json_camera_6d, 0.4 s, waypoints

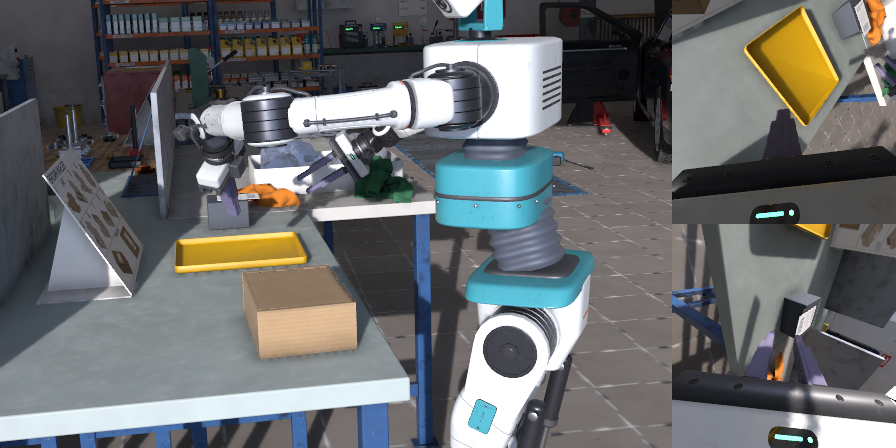R -81 -111 2480, -83 50 26, -56 -79 -26, 32. L -218 -31 1939, 8 65 76, 33 -74 59, 0. Base. Camera 1355, -4 -97 -22
{"right": {"position": [-0.081, -0.111, 2.480], "rotation": [-0.074, 0.355, -0.932, -0.555, -0.791, -0.257], "gripper": 0.032}, "left": {"position": [-0.218, -0.031, 1.939], "rotation": [-0.940, -0.202, 0.275, 0.331, -0.737, 0.590], "gripper": 0.000}, "base": [0.000, 0.000, 0.000]}

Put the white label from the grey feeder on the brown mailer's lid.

{"right": {"position": [-0.080, -0.112, 2.480], "rotation": [-0.075, 0.355, -0.932, -0.554, -0.792, -0.257], "gripper": 0.032}, "left": {"position": [-0.217, -0.031, 1.939], "rotation": [-0.940, -0.203, 0.274, 0.331, -0.737, 0.590], "gripper": 0.000}, "base": [0.076, 0.001, 0.019]}
